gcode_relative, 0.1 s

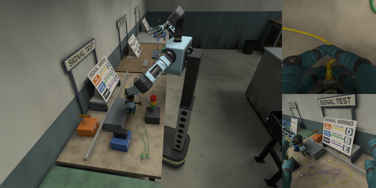R 398 -366 543, 37 91 -16, 89 -40 -21, 112, tips 19 -66 131, 19 66 131, -19 66 131, -19 -66 131. L 294 367 54, -3 0 -100, -23 97 1, 0, tips 19 3 131, 19 -7 132, -19 -11 131, -19 11 130. Base. Camera -228 1213 973, 37 -72 -59, -90 -44 -3

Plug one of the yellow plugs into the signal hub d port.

G4 P0
